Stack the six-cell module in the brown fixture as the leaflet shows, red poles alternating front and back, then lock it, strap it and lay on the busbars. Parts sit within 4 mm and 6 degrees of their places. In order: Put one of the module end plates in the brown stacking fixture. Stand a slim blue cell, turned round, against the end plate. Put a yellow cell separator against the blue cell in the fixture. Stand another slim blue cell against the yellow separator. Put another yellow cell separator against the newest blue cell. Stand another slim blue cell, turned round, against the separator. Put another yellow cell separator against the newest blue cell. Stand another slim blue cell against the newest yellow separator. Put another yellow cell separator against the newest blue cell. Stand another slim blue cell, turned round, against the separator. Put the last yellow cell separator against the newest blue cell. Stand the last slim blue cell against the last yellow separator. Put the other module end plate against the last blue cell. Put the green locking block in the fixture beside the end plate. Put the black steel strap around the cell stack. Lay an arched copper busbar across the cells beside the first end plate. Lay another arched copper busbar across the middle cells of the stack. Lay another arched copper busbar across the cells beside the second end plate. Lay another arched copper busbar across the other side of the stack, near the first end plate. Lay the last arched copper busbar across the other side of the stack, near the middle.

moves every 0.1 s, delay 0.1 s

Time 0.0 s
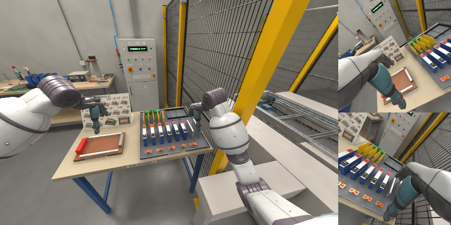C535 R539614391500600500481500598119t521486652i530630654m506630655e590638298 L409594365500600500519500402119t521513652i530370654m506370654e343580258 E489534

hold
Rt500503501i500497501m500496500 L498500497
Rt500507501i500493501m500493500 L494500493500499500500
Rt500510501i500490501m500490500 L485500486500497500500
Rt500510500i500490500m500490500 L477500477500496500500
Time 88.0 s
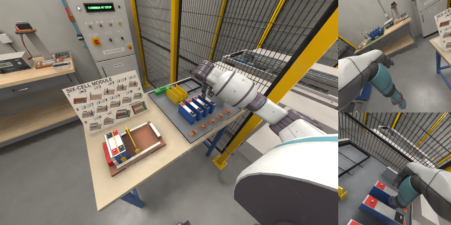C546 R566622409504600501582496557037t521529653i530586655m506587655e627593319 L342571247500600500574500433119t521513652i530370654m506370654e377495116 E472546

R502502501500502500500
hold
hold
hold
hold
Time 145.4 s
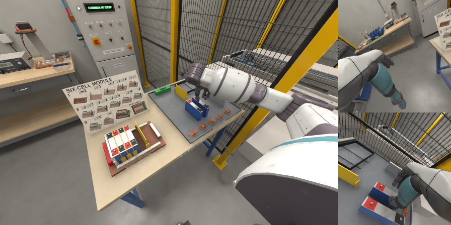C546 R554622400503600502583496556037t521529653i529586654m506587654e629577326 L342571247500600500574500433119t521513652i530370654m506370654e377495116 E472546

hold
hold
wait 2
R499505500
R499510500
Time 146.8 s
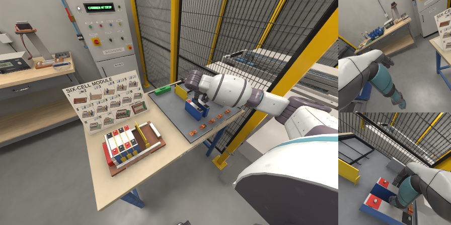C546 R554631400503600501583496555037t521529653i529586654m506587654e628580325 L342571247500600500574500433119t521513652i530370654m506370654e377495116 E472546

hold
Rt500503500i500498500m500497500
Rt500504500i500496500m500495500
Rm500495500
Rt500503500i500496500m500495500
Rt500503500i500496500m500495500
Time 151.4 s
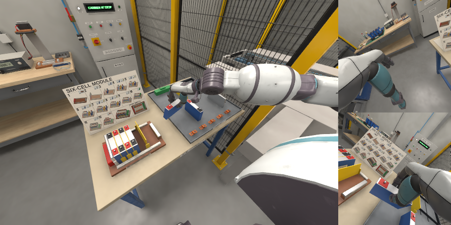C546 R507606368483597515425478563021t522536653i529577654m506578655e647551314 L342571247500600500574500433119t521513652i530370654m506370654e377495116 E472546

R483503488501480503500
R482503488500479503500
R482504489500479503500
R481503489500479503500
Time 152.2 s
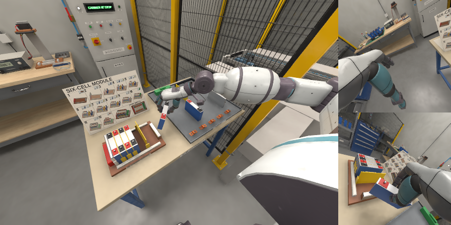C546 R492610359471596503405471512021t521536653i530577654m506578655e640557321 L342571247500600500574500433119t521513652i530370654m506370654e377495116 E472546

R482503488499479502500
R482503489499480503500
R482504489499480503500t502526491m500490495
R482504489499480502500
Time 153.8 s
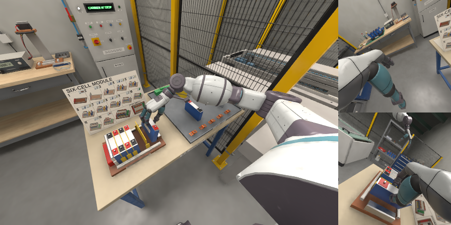C546 R474621347470593480422464449021t521536653i530578654m505578654e613581337 L342572247500600500574500433119t521513652i530370654m506370654e377495116 E472546

R501497500500500501500
hold
hold
hold
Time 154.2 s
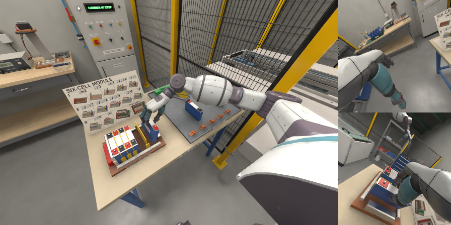C546 R474621347470593480422464449021t521536653i530578654m505578654e613581337 L342572247500600500574500433119t521513652i530370654m506370654e377495116 E472546

R497499498
R493501495501500501500
R492506494
R493509495
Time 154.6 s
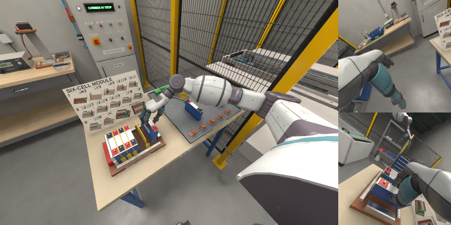C546 R473621346470593480422464448021t521536653i530578654m505578654e612582337 L342571247500600500574500433119t521513652i530370654m506370654e377495116 E472546

R493510496500500501500
R493508495
R491504493
R490500492
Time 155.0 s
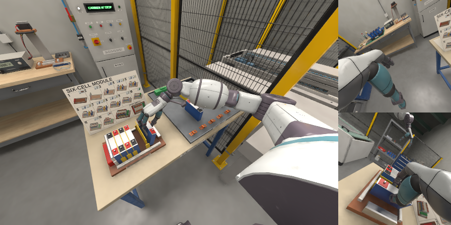C546 R470626344469593481423463448021t521536653i530578654m505578654e611584337 L342572247500600500574500433119t521513652i530370654m506370654e377495116 E472546

R488498491
R488498492e492501505
R488498491e492501505
R488497492e492501504
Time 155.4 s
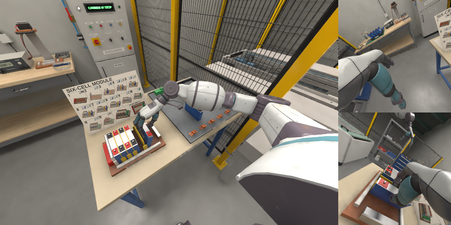C546 R465627341469593481423464448021t521536653i530578654m505578654e607586338 L342571247500600500574500433119t521513652i530370654m506370654e377495116 E472546

R490497493e493502503
R492498495e494502502
R495500496e496503501
R497500497e498502500
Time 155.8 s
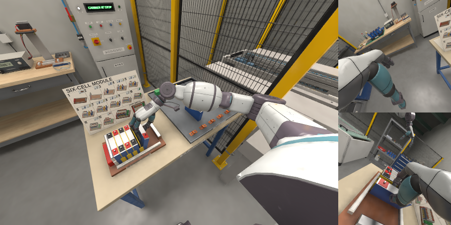C546 R461627338469593481423464448021t521536653i530578654m505578654e604587339 L342571247500600500574500433119t521513652i530370654m506370654e377495116 E472546

R500501499e500501499
R501501500e501500499
hold
R501499500
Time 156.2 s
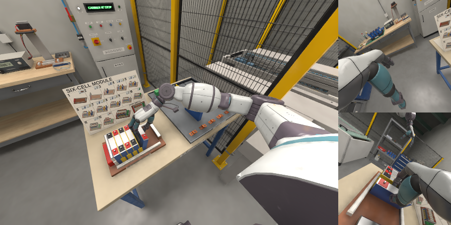C546 R460628338469593481423463448021t521536653i530578654m505578654e604587339 L342571247500600500574500433119t521513652i530370654m506370654e377495116 E472546

hold
hold
R500501500t500513497i500493498m501494498
Rt500499500i500499500m500499500
Ri500501500m500501500
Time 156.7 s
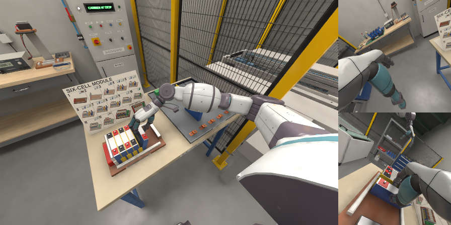C546 R460628338469593481423463448022t521536653i530578655m506578654e604588339 L342571247500600500574500433119t521513652i530370654m506370654e377495116 E472546

hold
R500501500t500501500i500501500m500501500
Rt500499500i500501500m500501500
Rt500498500i500503500m500503500
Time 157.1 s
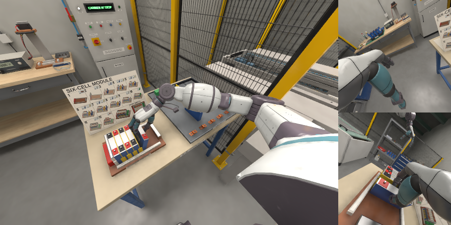C546 R460628338469593481423463448025t521534653i530580655m506579655e604588339 L342572247500600500574500433119t521513652i530370654m506370654e377495116 E472546

hold
Rt500498500
Rt500499499
hold
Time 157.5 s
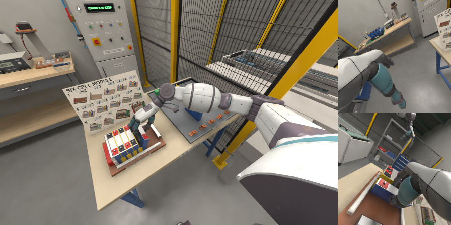C546 R460628338469593481423463448031t521531653i530582655m506582655e604588339 L342571247500600500574500433119t521513652i530370654m506370654e377495116 E472546

hold
R501499500t501501500
Rt501502500
R501498500499500501500
R501496501498500503500t500502500
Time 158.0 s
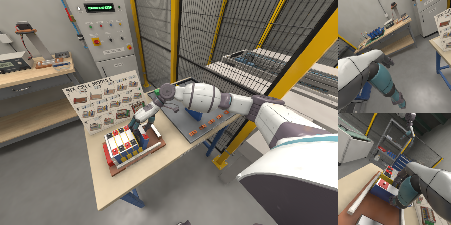C546 R460628338469593481423463448032t521530653i530582655m506582655e604588339 L342571247500600500574500433119t521513652i530370654m506370654e377495116 E472546

R502493502496500506500t500502500
R502491502494500510500
R500492499493500510500t500502500
R495495496495500507500t500501500
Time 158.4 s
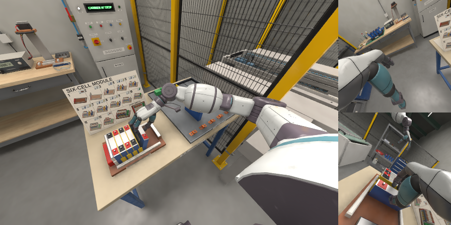C546 R461625338461589476426455450030t522532653i530582655m506582655e606590337 L342571247500600500574500433119t521513652i530370654m506370654e377495116 E472546

R491495494
R490493494
R497488501501500499500m500501500
R507485513503501498500e504485506
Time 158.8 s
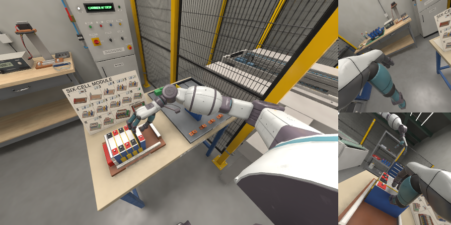C546 R458623336456585472429448452029t522532653i530582655m506582655e605593336 L342571247500600500574500433119t521513652i530370654m506370654e377495116 E472546

R517485526504501497500i500501500e509480506
R524486536505501496500e511480504
R527490542505501496500e511483502
R528491546506501497500e510483501
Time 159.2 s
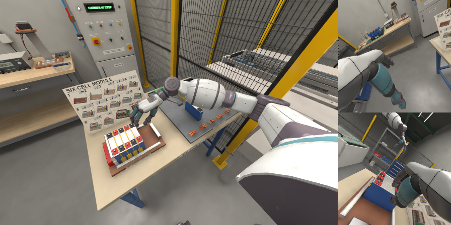C546 R463617345459588477427453451030t522532653i530583655m506583655e608586338 L342571247500600500574500433119t521513652i530370654m506370654e377495116 E472546

R529494546506501497500e508485501
R529494547506501496500e507486502
R529497546505501496500e505488503
R529498547506501496500e503489503
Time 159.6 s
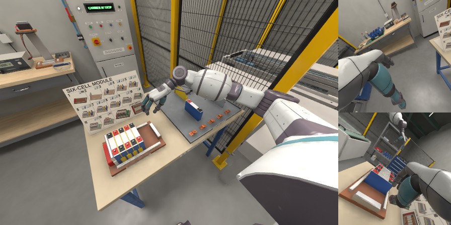C546 R475614364462591485424460448030t522532653i530583655m506583655e612580338 L342571247500600500574500433119t521513652i530370654m506370654e377495116 E472546

R530498548506501496500e502489502
R529499547506501496500e500490503
R529501547506501496500e499492504
R528503547506502496500e497493505
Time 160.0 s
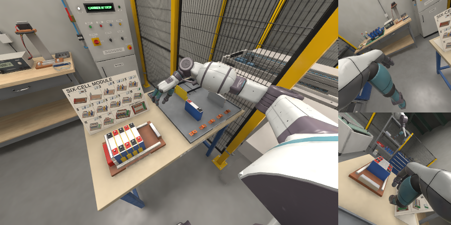C546 R487614384466594492422468446030t522532653i530583655m506583655e612576339 L342571247500600500574500433119t521513652i530370654m506370654e377495116 E472546

R528504547506502496500e496494505
R528503547507501496500e494494505
R529506546506501496500e492495506
R529506547506501496500e490494507
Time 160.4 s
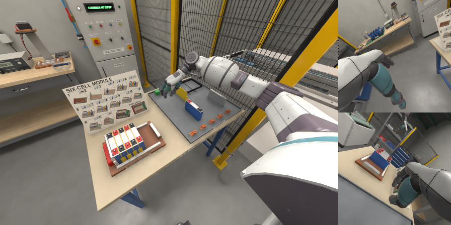C546 R499615402471596500420475446030t522532653i530583655m506583655e611573341 L342571247500600500574500433119t521513652i530370654m506370654e377495116 E472546

R529507547506501496500
R528507547507501496500
R527508546507502496500
R528509546507502496500
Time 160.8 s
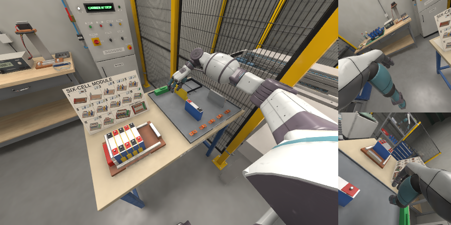C546 R511617422474596508418483445030t522533653i530583655m506583655e606572344 L342571247500600500574500433119t521513652i530370654m506370654e377495116 E472546

R525510542506502496500e482493511
R521512535505501497500
R515512526504501497500
R509511516
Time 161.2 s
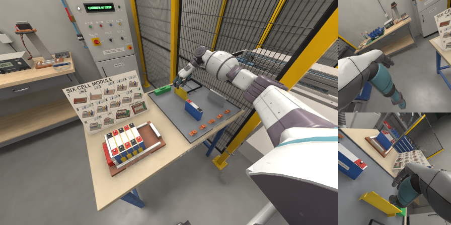C546 R522621439478596515417490445030t522533653i530583655m506583655e599570348 L342571247500600500574500433119t521513652i530370654m506370654e377495116 E472546

R504507508
hold
R500501500501500499500
R500500500
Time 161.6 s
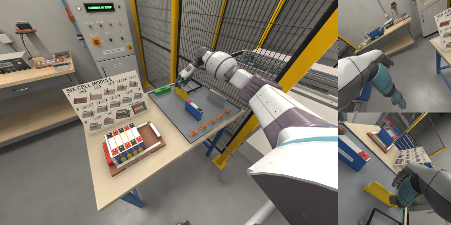C546 R524624443480596517416492446030t522533653i530583655m506583655e595570350 L342571247500600500574500433119t521513652i530370654m506370654e377495116 E472546

hold
hold
hold
Rt500502501i500496500m500496500
Rt500504501i500495500m500495500
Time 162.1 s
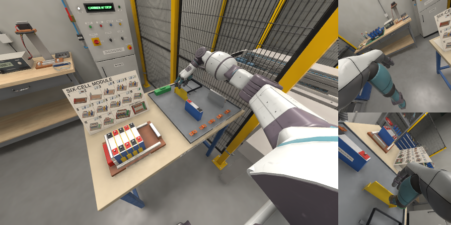C546 R524624443481596518416493446030t522533653i530583655m506583655e596570350 L342571247500600500574500433119t521513652i530370654m506370654e377495116 E472546

Ri500495500m500495500
Rt500502500i500499500m500499500
Rt500506498i500496499m500498499
Rt499502500i500499500m500499500
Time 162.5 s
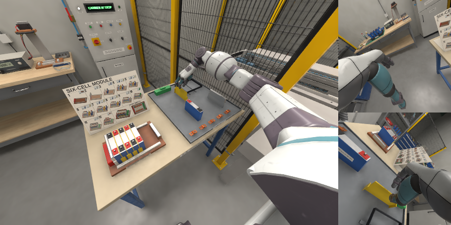C546 R524624443480596518416493446021t522536654i530578655m506578655e596570350 L342571247500600500574500433119t521513652i530370654m506370654e377495116 E472546

R500502500t500502500i500498500m500499500
R500506500t500504499i500497499m500498499
R500512500t499500500i500501500m501500500
R501517501t500499500m500501500
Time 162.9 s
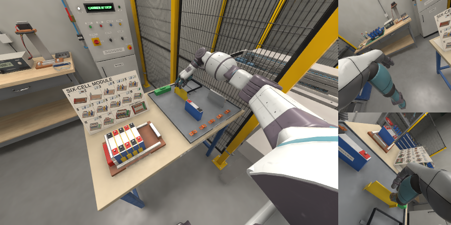C546 R524626443480596518416493446014t522541653i530575654m506576654e595571350 L342571247500600500574500433119t521513652i530370654m506370654e377495116 E472546

R501517501i500502501
R500513500
R499507500
R500503500
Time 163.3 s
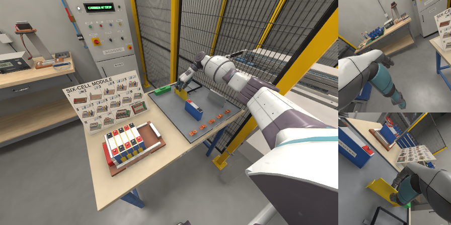C546 R525632443480596518416493446018t522539653i530577655m506578654e594573349 L342571247500600500574500433119t521513652i530370654m506370654e377495116 E472546

hold
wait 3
Rt500503500i500496499m500497500
Rt500504500i500494499m500496500
Rt500504500i500495500m500496500
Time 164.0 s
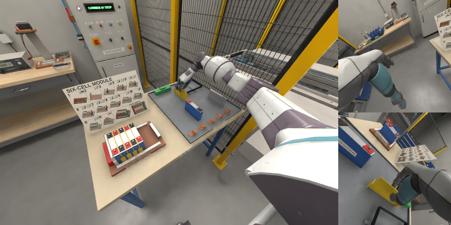C546 R525632443480596518416493446014t522541653i530575654m506576654e594574349 L342571247500600500574500433119t521513652i530370654m506370654e377495116 E472546

Rt500504500i500497500m500495500
Rt500503500i500496500m500495500
Rt500503500i500496500m500495500
Rt499503500i500496500m500495500
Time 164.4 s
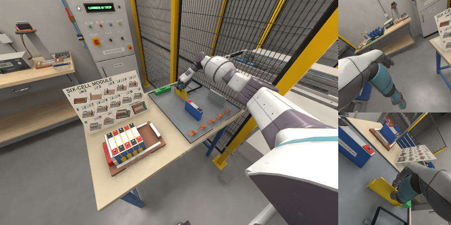C546 R525632443480596518416493446004t522545653i530569654m506570654e594574349 L342571247500600500574500433119t521513652i530370654m506370654e377495116 E472546

Rt499504500i500496500m500495500
Rt500501500i500499500m500500499
Rt501505498i500497499m500500499
Rt501510496i500495497m501498498
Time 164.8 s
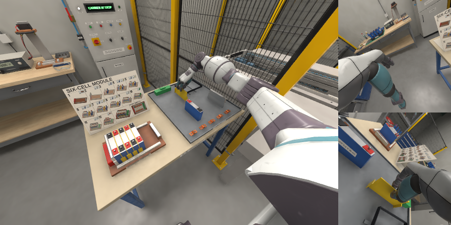C546 R525632443480596518416493446001t521546653i530567655m505568654e594574350 L342571247500600500574500433119t521513652i530370654m506370654e377495116 E472546

Rt501511496i500494497
R499497499i499493498m500496499
R499493498i499493498
R496484492
